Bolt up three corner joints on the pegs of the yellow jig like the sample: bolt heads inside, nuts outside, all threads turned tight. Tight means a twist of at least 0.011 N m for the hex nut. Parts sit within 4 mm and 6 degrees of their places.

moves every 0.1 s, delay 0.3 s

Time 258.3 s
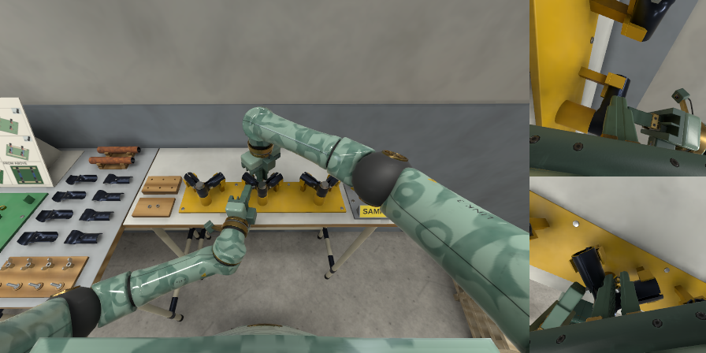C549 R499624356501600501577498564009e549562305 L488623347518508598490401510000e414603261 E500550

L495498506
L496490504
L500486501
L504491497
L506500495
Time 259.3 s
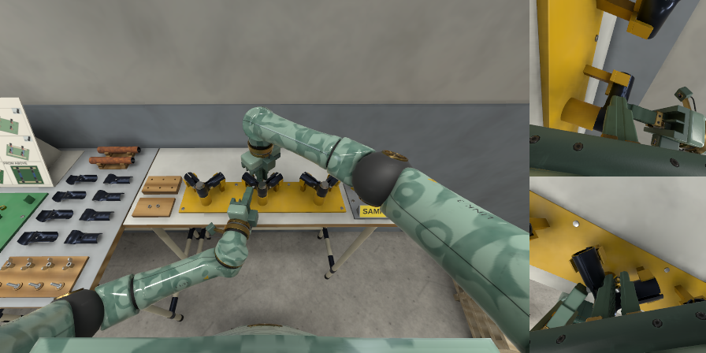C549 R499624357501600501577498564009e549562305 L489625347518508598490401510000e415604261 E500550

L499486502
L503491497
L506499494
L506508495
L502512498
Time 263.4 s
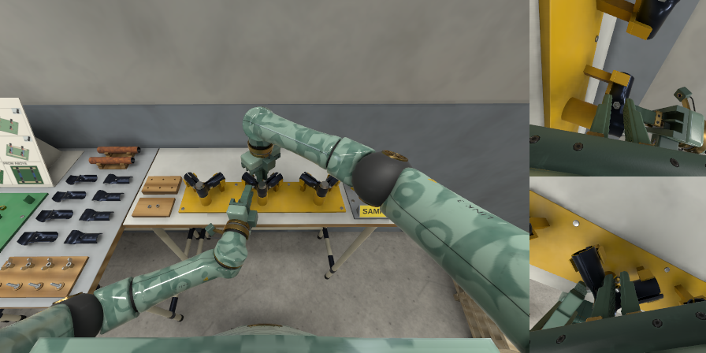C549 R499624356501600501577499564009e549562305 L489624347518508598490401510018e415604259 E500550

R495499496 L503504495
L501507496
L500510497
R496500497 L499507494
L498498494
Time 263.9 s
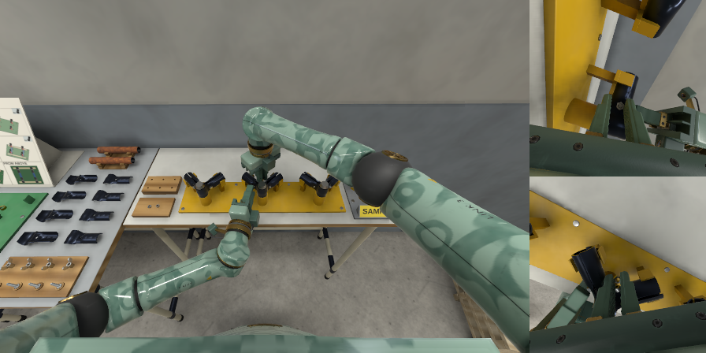C549 R498624356501600501577498564009e549562305 L490626347518507598490401509019e417605260 E500550

L496490497e492497502
R496499496 L494486503
L496491508
L498499508
L502503503
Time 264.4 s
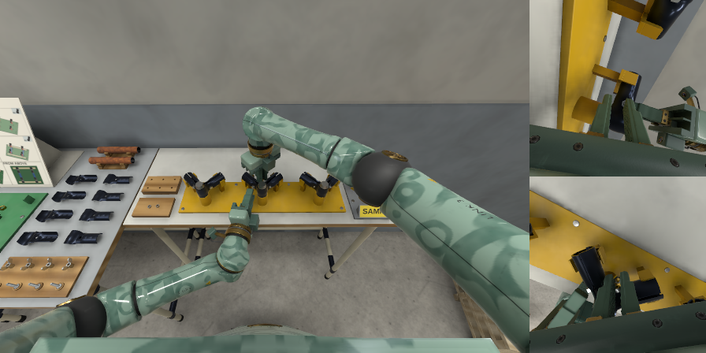C549 R498624356501600501577499564009e549562305 L489626345518508598490401510018e416605259 E500550

L504504497
L503504495
L502504495
L502507496
L502510496
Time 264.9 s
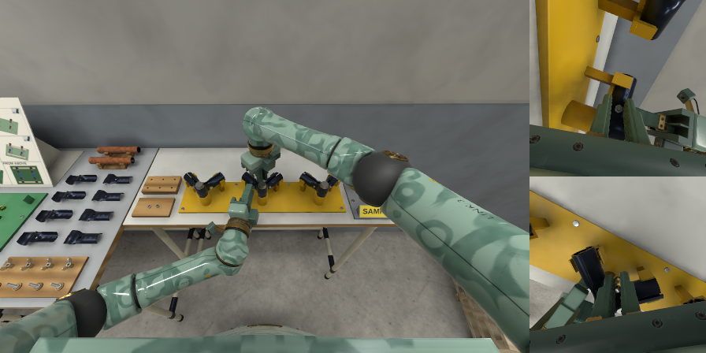C549 R499624356501600501577499564009e549562305 L489625348518508598490401510018e417604260 E500550

L500508493
L498504491
L495492498
L494486503
L496490503
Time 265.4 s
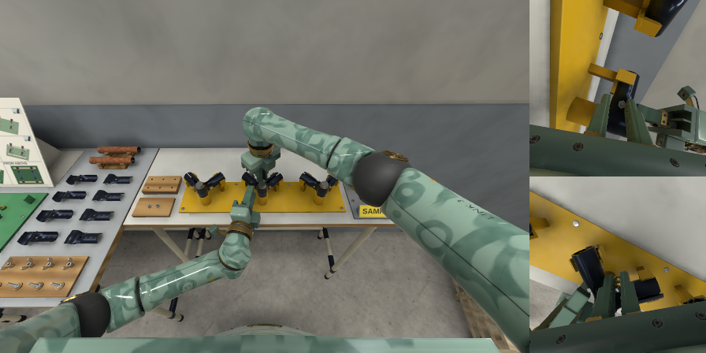C549 R499624356501600501577498564009e549562305 L490627346518507598490401509018e418605259 E500550

L497497500
hold
hold
hold
L500500501502500502500
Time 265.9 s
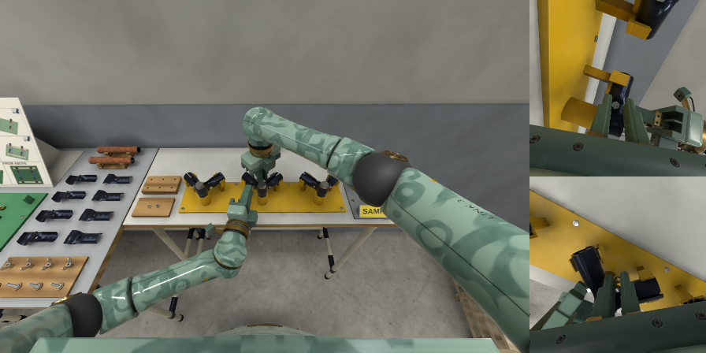C549 R499624356501600501577499564009e549562305 L488624346518508598490401510018e415604259 E500550

L500500503504500503500
L500500503
L501500502
L501499501
hold
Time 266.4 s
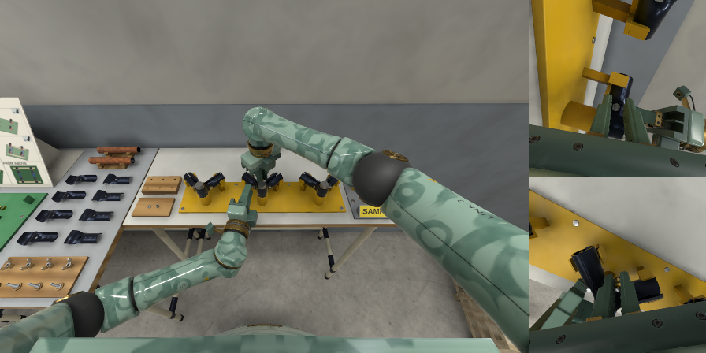C549 R499624356501600501577499564009e549562305 L488624347518505598493400507018e416604259 E500550

hold
L500499499500500500482
hold
hold
hold
